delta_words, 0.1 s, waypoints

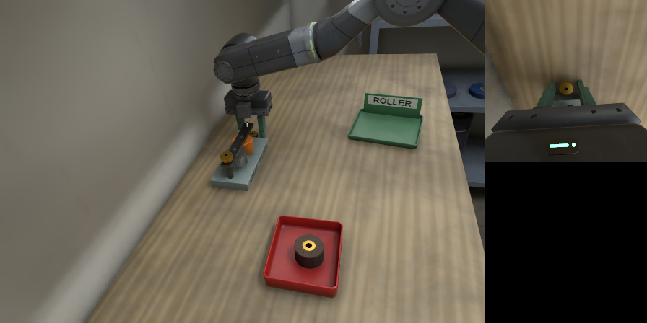R -44 510 779, 0 100 0, 95 0 -31, 42. Base. Camera 526, -8 61 79, 99 14 0

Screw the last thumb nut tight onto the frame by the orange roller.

R right 0 cw 1 close 40 B500500500
